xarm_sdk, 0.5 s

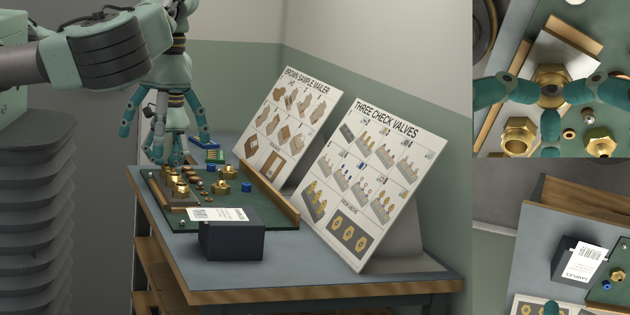R 403 -135 256, 0 0 -100, 0 100 0, 142, tips 0 -82 147, 71 41 147, -71 41 147. L 380 407 61, 0 0 -100, 27 96 0, 21, tips 0 19 132, 16 -9 132, -15 -9 132. Base. Camera 502 -1451 572, 2 97 -25, 100 0 7
right.set_servo_cartesian([403.3, -134.6, 256.3, -180.0, -0.2, 179.8])
right.set_gripper_position(850)
right.move_thumb(0.0, -81.8, 146.7)
right.move_index(70.7, 40.8, 146.7)
right.move_middle(-70.7, 40.8, 146.7)
left.set_servo_cartesian([380.1, 406.8, 61.3, -179.8, 0.0, 164.3])
left.set_gripper_position(124)
left.move_thumb(0.0, 19.0, 132.3)
left.move_index(16.3, -8.8, 132.3)
left.move_middle(-14.9, -9.3, 132.0)
base.move(0.0, 0.0, 0.0)

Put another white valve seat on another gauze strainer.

right.set_servo_cartesian([403.5, -134.7, 256.2, -180.0, -0.1, 179.8])
left.set_servo_cartesian([362.6, 438.7, 76.9, -180.2, 0.0, 184.2])
left.set_gripper_position(163)
left.move_thumb(0.0, 21.7, 132.3)
left.move_index(19.5, -10.2, 132.4)
left.move_middle(-18.9, -11.3, 132.0)
base.move(-0.2, -0.1, 0.0)
